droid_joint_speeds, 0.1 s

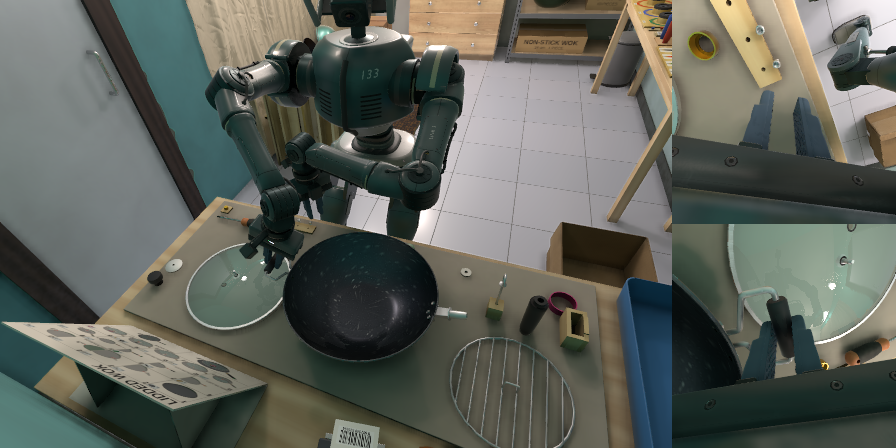R joints 108 -5 -132 63 -62 79 -125, 530 -47 110, 0 -32 -95, 1 -95 32, 17. L joints 74 7 -88 108 -104 96 -26, 312 -47 75, 0 2 -100, -80 60 2, 21. Torso joints 350. Base. Camera 951 367 748, -63 -35 -69, -39 91 -10

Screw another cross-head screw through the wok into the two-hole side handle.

[0.00, 0.00, 0.00, -0.01, 0.00, 0.00, 0.00, 1.00, -0.02, -0.47, -0.09, -0.51, -0.07, -0.07, -0.07, 0.81, 0.000, 0.000, 0.000, 0.00]
